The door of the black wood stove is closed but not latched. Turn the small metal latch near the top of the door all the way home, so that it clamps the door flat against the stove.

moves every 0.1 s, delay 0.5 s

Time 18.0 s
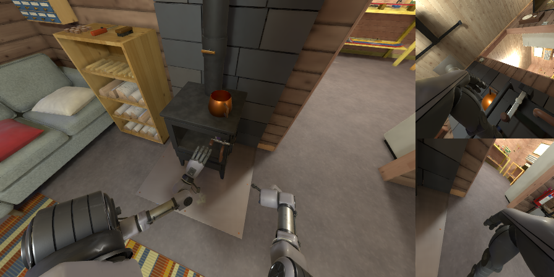C550 R587705312500600500582500558096t515488623i526605624m505606625r484606622l460602603e549610231 L497663352536513592462593501096t515509624i526399626m505398625r484398622l461403606e412652257

hold
hold
hold
hold
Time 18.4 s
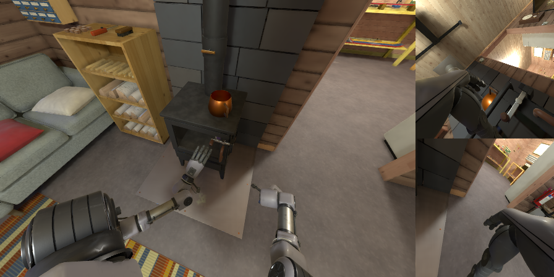C550 R587705312500600500582500558096t515488623i526605624m505606625r484606622l460602603e549610231 L497663352536513592462593501096t515512623i526395624m505394625r484394622l461401605e412652258

hold
hold
hold
hold
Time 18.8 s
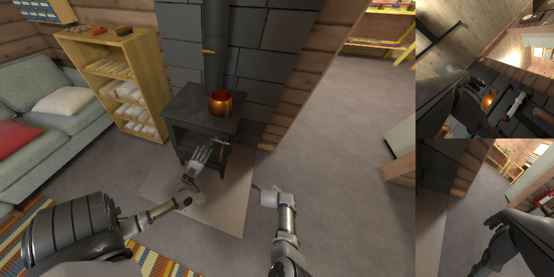C550 R587705312500600500582500558096t515488623i526605624m505606625r484606622l460602603e549610231 L497663353536513592462593501096t515512623i526395624m505394625r484394622l461401605e412652258

done
